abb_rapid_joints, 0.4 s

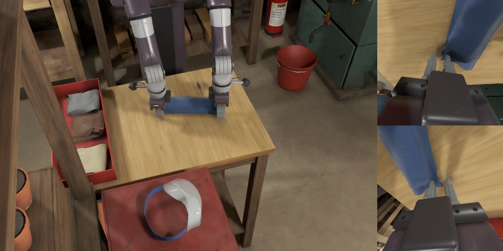R joints -8 84 -9 73 7 42 -71, 509 -112 823, -19 5 -98, 94 -29 -19, 25. L joints -9 87 -9 64 -1 37 -95, 571 107 822, 1 1 -100, -97 26 0, 22. Torso joints 812. Base. Camera 1555 -219 1874, -66 14 -74, 23 97 -3
T_ROB_R: MoveAbsJ [-7.6,84.3,-8.7,72.8,6.6,41.9,-70.8], vmax, fine, tool0;
T_ROB_R: g_MoveTo 25.4;
T_ROB_L: MoveAbsJ [-9.3,87.1,-8.5,63.9,-0.6,37.1,-95.1], vmax, fine, tool0;
T_ROB_L: g_MoveTo 22.0;
Set_torso [811.9];
Set_base [0.0,0.0,0.0];

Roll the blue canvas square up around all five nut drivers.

T_ROB_R: MoveAbsJ [-7.8,78.5,-8.0,78.4,5.0,38.5,-69.4], vmax, fine, tool0;
T_ROB_R: g_MoveTo 32.4;
T_ROB_L: MoveAbsJ [-9.0,82.2,-8.1,68.2,-0.4,36.3,-95.6], vmax, fine, tool0;
T_ROB_L: g_MoveTo 30.0;
